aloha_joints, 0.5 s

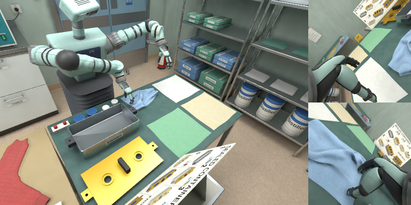R joints 120 18 -99 105 -144 91 -87, 444 99 863, 1 0 -100, 100 0 1, 56, tips 13 5 105, 18 73 105, 3 73 105. L joints -30 101 59 123 109 -78 60, 440 380 1020, 1 0 -100, -100 1 -1, 81, tips 13 10 103, 18 -89 104, 3 -90 105. Torso joints 171. Base. Camera 1123 -320 1517, -56 52 -65, 64 76 6
[-0.528, 1.766, 1.028, 2.141, 1.903, -1.363, 1.054, 1.00, 0.013, 0.010, 0.103, 0.018, -0.089, 0.104, 0.003, -0.090, 0.105, 2.091, 0.319, -1.730, 1.831, -2.508, 1.593, -1.512, 0.69, 0.013, 0.005, 0.105, 0.018, 0.073, 0.105, 0.003, 0.073, 0.105, 0.171, 0.000, 0.000, 0.000]

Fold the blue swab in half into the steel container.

[-0.337, 1.776, 0.819, 2.162, 1.875, -1.350, 1.086, 1.00, 0.013, 0.010, 0.103, 0.018, -0.089, 0.104, 0.003, -0.090, 0.105, 2.091, 0.320, -1.730, 1.832, -2.508, 1.593, -1.512, 0.69, 0.013, 0.005, 0.105, 0.018, 0.073, 0.105, 0.003, 0.073, 0.105, 0.171, 0.000, 0.000, 0.000]
